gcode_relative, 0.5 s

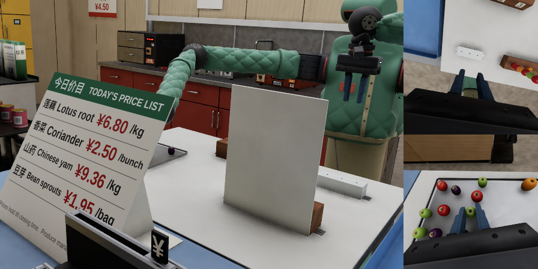R 914 -654 36, 13 -70 -71, -98 -18 0, 22. L 745 58 289, 0 0 -100, -16 -99 0, 28. Base. Camera 1923 207 476, -84 -46 -28, -49 87 5

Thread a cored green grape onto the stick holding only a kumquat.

T1 G91 G1 X-35.1 Y58.4 Z77.6 A0.1 B0.0 C8.0 S20.7
T2 G91 G1 X-0.6 Y0.2 Z0.4
